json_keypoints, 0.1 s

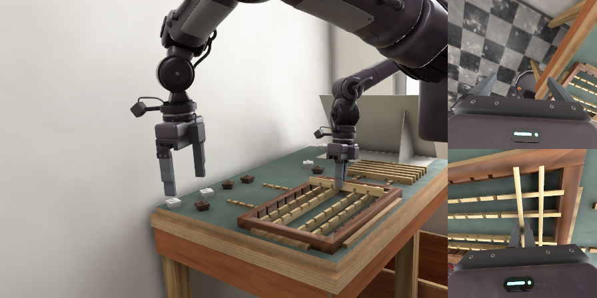R 433 -198 72, 0 19 -98, -1 -98 -19, 7. L 477 373 236, 0 0 -100, 31 -95 0, 110. Base. Camera -97 867 462, 67 -71 -22, -74 -67 -8
{"right": {"points": [433.8, -221.0, 189.7, 433.6, -185.0, 74.4, 433.4, -211.6, 69.3]}, "left": {"points": [477.0, 373.5, 356.3, 496.8, 311.5, 236.3, 456.2, 435.0, 236.3]}, "base": [0.0, 0.0, 0.000]}

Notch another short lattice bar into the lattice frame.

{"right": {"points": [434.5, -217.9, 187.9, 435.1, -190.7, 70.6, 435.0, -210.5, 67.7]}, "left": {"points": [477.0, 373.5, 356.2, 496.8, 311.7, 236.2, 456.2, 435.2, 236.3]}, "base": [0.0, 0.2, 0.000]}
